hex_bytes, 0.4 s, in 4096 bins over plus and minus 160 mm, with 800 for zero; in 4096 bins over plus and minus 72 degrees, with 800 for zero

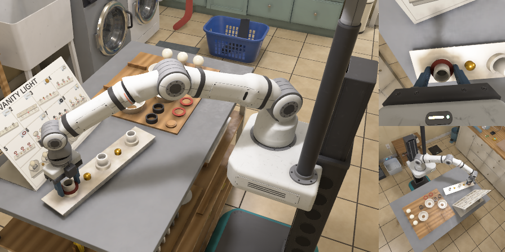R -374 963 832, 0 100 1, 58 -1 81, 57. Base. Camera 1015, 1 64 77, 100 -2 0

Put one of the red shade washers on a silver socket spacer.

7FB80A82A800800800649800800800
